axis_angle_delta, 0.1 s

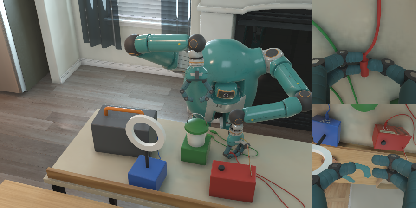R 464 -204 1186, 34 -2 -94, 9 100 1, 24, tips 0 -21 129, 12 20 131, -12 20 130. L 397 -6 819, -2 3 -100, 52 -85 -3, 5, tips 0 13 128, 12 -9 129, -12 -10 130. Base. Camera 1704 -395 2019, -83 2 -56, 4 100 -3

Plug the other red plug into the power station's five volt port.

right position: 0.0 0.0 0.0; gripper: 2.4; thumb: 0.0 -0.1 0.0; index: 0.0 0.1 0.1; middle: 0.0 0.0 0.0
left position: 0.0 0.0 1.8; rotation: 0.81 -0.57 0.08 0.1; gripper: 0.0; thumb: 0.0 -1.7 -1.1; index: 0.0 1.4 -0.8; middle: 0.0 1.5 -0.9
base: 0.0 0.0 0.0
